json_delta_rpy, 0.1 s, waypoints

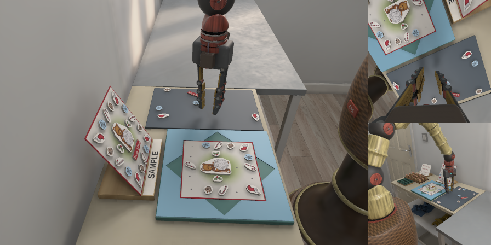R 633 74 59, -1 1 -100, 95 -32 -1, 32. Camera 655 709 495, 6 -78 -63, -100 -8 0

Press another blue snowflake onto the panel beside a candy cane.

{"arm": {"position": {"x": 20.2, "y": -28.3, "z": -7.6}, "rotation": {"roll": -0.4, "pitch": -0.3, "yaw": 0.3}}}
